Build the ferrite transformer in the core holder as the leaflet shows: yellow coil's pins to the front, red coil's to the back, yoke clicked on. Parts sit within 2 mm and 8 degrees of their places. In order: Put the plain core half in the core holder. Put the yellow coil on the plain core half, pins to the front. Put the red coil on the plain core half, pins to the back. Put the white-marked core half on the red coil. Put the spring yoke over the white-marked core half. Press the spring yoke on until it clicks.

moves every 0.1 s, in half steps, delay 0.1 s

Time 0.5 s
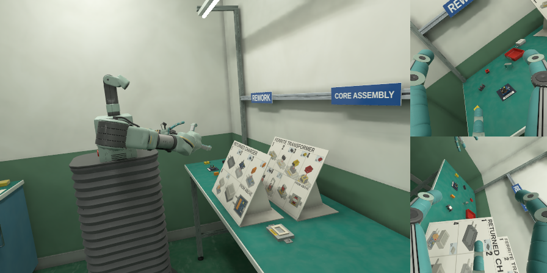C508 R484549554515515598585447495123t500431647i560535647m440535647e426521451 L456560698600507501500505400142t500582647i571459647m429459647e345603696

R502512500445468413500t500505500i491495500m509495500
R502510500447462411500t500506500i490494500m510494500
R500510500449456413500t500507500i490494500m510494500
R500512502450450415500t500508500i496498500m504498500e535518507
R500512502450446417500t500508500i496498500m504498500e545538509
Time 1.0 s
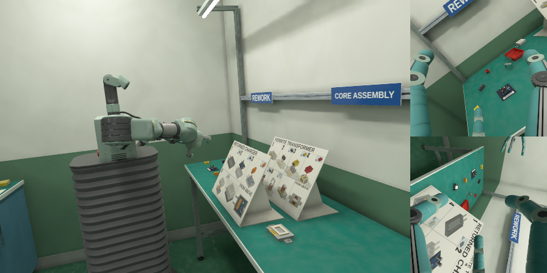C508 R485553554508542590536414537094t500441647i546526647m454526647e429518452 L456560698600507501500505400142t500582647i571459647m429459647e345603696

R502514502451440422500t500508500
R502512500453436424500t500500501i493496499m507496499
R504514499454430428500t500510499i481488496m519489496
R506514499458426433500t500499500i500499500m500499500
R506514501459422437500t500512498i493496499m507496499
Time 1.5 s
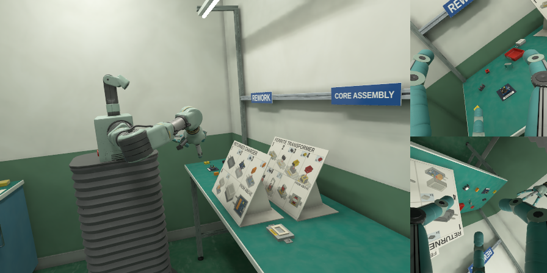C508 R485557554501567574467430563069t500451647i534519645m466520645e442532455 L455560698600507501500505400142t500582647i571459647m429459647e345603696

R503512505460416441500t500498500i510506502m490506502
R499512506462412446500
R497512506463408452500
R497514504466404456500
R499514504467400463500
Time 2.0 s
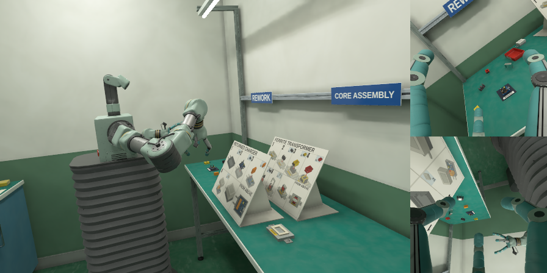C508 R485560554493585552414469539082t500450647i542524647m458525647e461545468 L456560698600507501500505400142t500582647i571459647m429459647e345603696

R504510517467400465500
R510502538467400465500
R523490574468420459500
R533476612473448453500
R539464640480478448500
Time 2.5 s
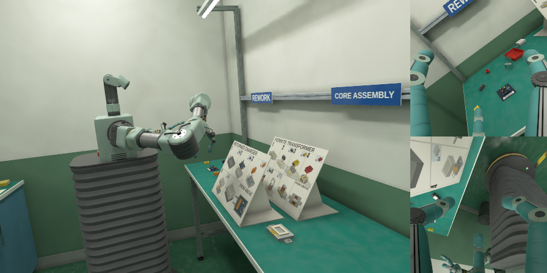C508 R489562563494597523403499477083t500450647i543525647m457525647e481536489 L456560698600507501501505400142t500582647i571459647m429459647e345603696

R543456652486500447500
R539456644491510450500
R535460625496512457500
R525470589499510467500
R513482549
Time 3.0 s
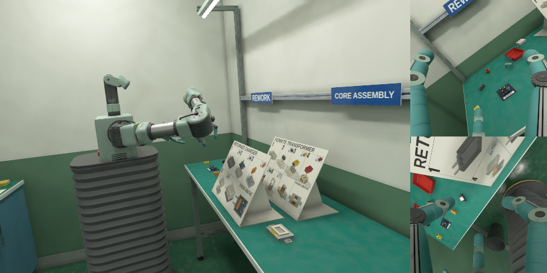C508 R497555589523596516406527478083t500450647i543525647m457525647e491526513 L455560698600507501500505400142t500582647i571459647m429459647e345603696

hold
hold
R498498498
hold
hold
